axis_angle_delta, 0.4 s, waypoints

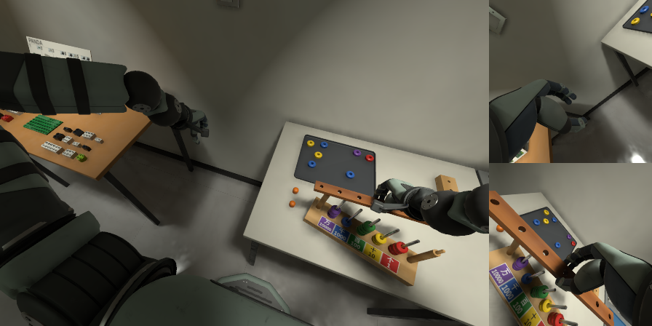R 447 -227 213, 0 1 -100, 100 -2 0, 23, tips 13 20 104, 20 55 105, 5 56 105, -9 36 47. L 475 305 240, 1 0 -100, -99 -13 -1, 38, tips 13 -14 104, 20 -64 106, 5 -65 105, -8 -34 55. Base. Head 21 54. Camera 122 26 692, 54 20 -81, 35 -94 0

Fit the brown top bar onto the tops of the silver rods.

right position: -0.8 -3.3 -2.2; rotation: -0.03 0.03 -1.00 13.8; gripper: 0.8; thumb: 0.2 1.7 -0.4; index: -0.1 -1.0 -0.3; middle: -0.1 -0.7 -0.3; ring: 0.0 0.0 0.0
left position: 0.1 0.0 0.0; rotation: 0.23 0.07 -0.97 0.8; gripper: 3.8; thumb: 0.0 0.0 0.0; middle: 0.0 0.0 0.0; ring: 0.0 0.1 -0.1
base: 0.0 0.0 0.0
head: -0.1 -0.1
